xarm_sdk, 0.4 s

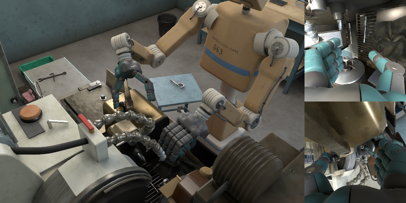R 643 -58 295, 25 69 -68, -78 56 29, 136, tips 0 -86 178, 43 76 183, 14 76 183, -14 76 183, -43 76 183. L 632 206 191, 69 -4 -72, -72 5 -69, 79, tips 0 54 180, 43 -51 183, 14 -51 183, -14 -51 183, -43 -51 183. Camera 1209 740 1152, -48 -57 -66, -78 63 2
right.set_servo_cartesian([643.2, -58.0, 295.0, 156.8, 42.5, -141.9])
right.set_gripper_position(740)
right.move_thumb(0.0, -86.1, 178.3)
right.move_index(42.7, 75.9, 183.5)
right.move_middle(14.2, 75.9, 183.5)
right.move_ring(-14.2, 75.9, 183.5)
right.move_little(-42.7, 75.9, 183.5)
left.set_servo_cartesian([631.8, 206.1, 190.7, -136.2, 0.4, -93.5])
left.set_gripper_position(432)
left.move_thumb(0.0, 54.1, 180.2)
left.move_index(42.7, -51.1, 183.3)
left.move_middle(14.2, -51.1, 183.3)
left.move_ring(-14.2, -51.1, 183.2)
left.move_little(-42.7, -51.1, 183.3)

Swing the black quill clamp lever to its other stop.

right.set_servo_cartesian([630.3, -40.7, 296.0, 156.1, 42.5, -141.6])
right.set_gripper_position(685)
right.move_thumb(0.0, -67.4, 182.8)
right.move_index(42.7, 76.0, 183.4)
right.move_middle(14.2, 76.0, 183.4)
right.move_ring(-14.2, 76.0, 183.4)
right.move_little(-42.7, 76.0, 183.4)
left.set_servo_cartesian([631.9, 206.4, 191.1, -136.1, 0.3, -93.5])
left.set_gripper_position(435)
left.move_thumb(0.0, 54.6, 180.2)
left.move_index(42.7, -51.4, 183.3)
left.move_middle(14.2, -51.4, 183.3)
left.move_ring(-14.2, -51.4, 183.3)
left.move_little(-42.7, -51.4, 183.3)
